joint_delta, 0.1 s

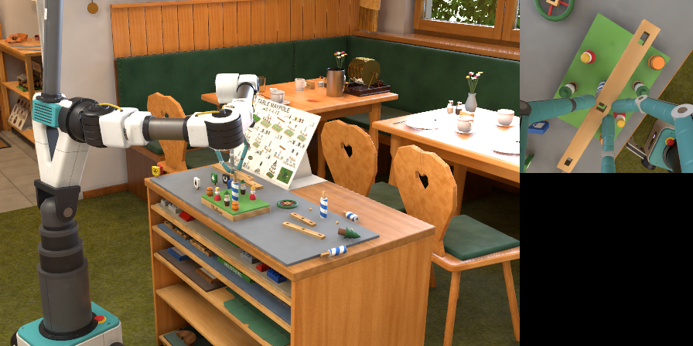R joints 104 69 -86 108 -88 97 51, 496 -311 909, 4 -2 -100, -98 20 -5, 18, tips 0 -21 199, 9 8 197, -9 8 197. Torso joints 243. Base. Camera -987 -1862 1628, 68 66 -32, 69 -72 0

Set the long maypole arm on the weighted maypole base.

R493502498506493492502485t500508498i498496499m502496499 B500500500
